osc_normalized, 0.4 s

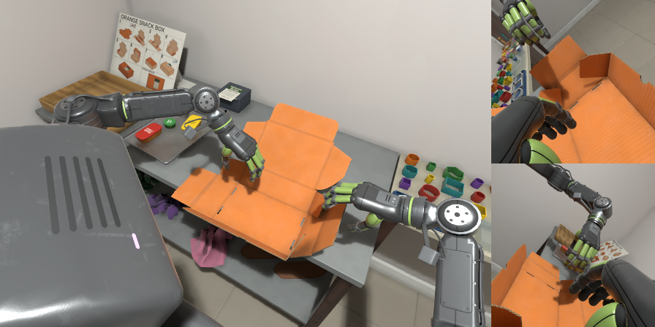R 474 -210 1030, 3 45 -89, 4 89 45, 64, tips 15 7 124, 21 86 125, 4 87 125, -12 87 121, -28 89 109. L 501 82 990, 4 -3 -100, -2 100 -4, 72, tips 15 -4 124, 21 -90 125, 4 -92 125, -12 -92 121, -27 -93 108. Base. Camera 24 -178 1564, 63 32 -70, 50 -86 6

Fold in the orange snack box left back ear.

[0.026, 0.118, 0.041, -0.603, 0.028, 0.096, -0.51, -0.001, -0.011, -0.001, 0.000, 0.012, 0.000, 0.000, 0.015, 0.000, 0.000, 0.015, 0.000, 0.000, 0.020, -0.001, 0.030, 0.334, 0.009, -0.424, -0.339, -0.221, -0.72, -0.001, 0.023, 0.000, 0.000, -0.019, 0.000, 0.000, -0.019, 0.000, 0.000, -0.019, 0.000, 0.002, -0.008, -0.005, 0.000, 0.000, 0.000]
